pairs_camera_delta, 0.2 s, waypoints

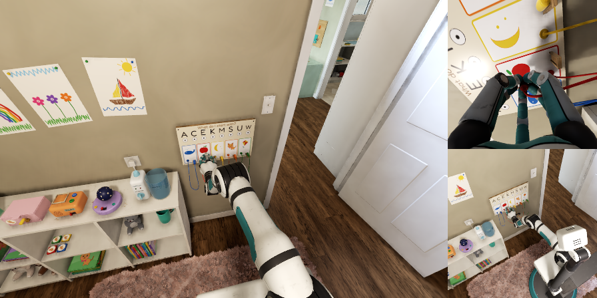R -111 49 1175, -20 -63 75, -93 36 5, 13, tips 0 -13 148, 16 -5 147, 10 14 147, -7 11 149, -16 -5 147. Base. Head -12 40. Camera 1668, 0 -77 -64

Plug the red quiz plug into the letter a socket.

position x=-32 y=-15 z=-27 grip=-13 thumb thumb_x=+0 thumb_y=+2 thumb_z=-1 index index_x=+0 index_y=+0 index_z=-1 middle middle_x=+0 middle_y=-1 middle_z=+0 ring ring_x=+3 ring_y=-5 ring_z=-3 little little_x=+5 little_y=+2 little_z=-1 | base forward=+0 left=+0 turn_left=+0.0
